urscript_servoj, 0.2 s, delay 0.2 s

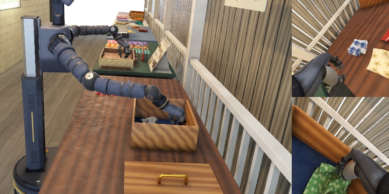R joints 50 54 -24 40 70 -45 -24, 650 -652 76, 21 -3 -98, 96 -18 21, 0, tips 13 36 125, 23 49 125, 7 52 126, -10 43 56, -22 42 51. L joints 65 82 -59 101 100 -62 -19, 505 400 186, -1 0 -100, -82 58 1, 21, tips 16 -29 124, 23 -65 125, 7 -65 125, -10 -40 66, -21 -39 60. Torso joints 642. Base. Camera 192 -1923 686, 21 92 -33, 98 -19 8
servoj([0.8791, 0.9361, -0.4177, 0.7026, 1.2189, -0.7940, -0.4204]) # right
rq_move(255) # right
set_thumb([0.013, 0.036, 0.125]) # right
set_index([0.023, 0.049, 0.125]) # right
set_middle([0.007, 0.052, 0.126]) # right
set_ring([-0.010, 0.043, 0.056]) # right
set_little([-0.022, 0.042, 0.051]) # right
servoj([1.1388, 1.4351, -1.0345, 1.7689, 1.7403, -1.0780, -0.3371]) # left
rq_move(199) # left
set_thumb([0.016, -0.029, 0.124]) # left
set_index([0.023, -0.065, 0.125]) # left
set_middle([0.007, -0.065, 0.125]) # left
set_ring([-0.010, -0.040, 0.066]) # left
set_little([-0.021, -0.039, 0.060]) # left
set_torso([0.642])
set_base([0.000, 0.000, 0.0000])

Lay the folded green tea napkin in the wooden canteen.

servoj([0.9192, 0.8679, -0.3949, 0.5641, 1.2532, -0.7219, -0.5576]) # right
set_thumb([0.017, 0.057, 0.117]) # right
set_index([0.021, 0.040, 0.121]) # right
set_middle([0.006, 0.042, 0.121]) # right
set_ring([-0.010, 0.042, 0.056]) # right
set_little([-0.021, 0.042, 0.051]) # right
set_middle([0.006, -0.065, 0.126]) # left
set_little([-0.021, -0.039, 0.059]) # left
